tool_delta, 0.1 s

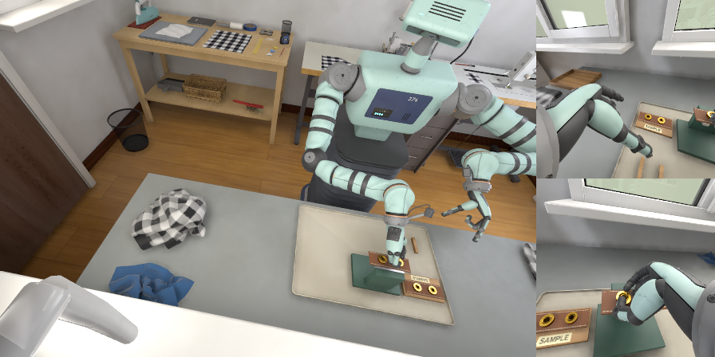R 449 666 271, 45 81 -37, -63 0 -77, 6, tips 15 26 90, 15 51 91, 5 37 62. L 634 597 362, -54 77 -35, -55 0 84, 61, tips 13 11 103, 13 -89 104, 5 -36 62. Base. Camera 1558, 7 76 65, 100 -9 0

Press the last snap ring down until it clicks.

R499500501500500500499t500501500i500500501m500500499 L500500500500500500501t500500500i500500501m500500500 B500500500
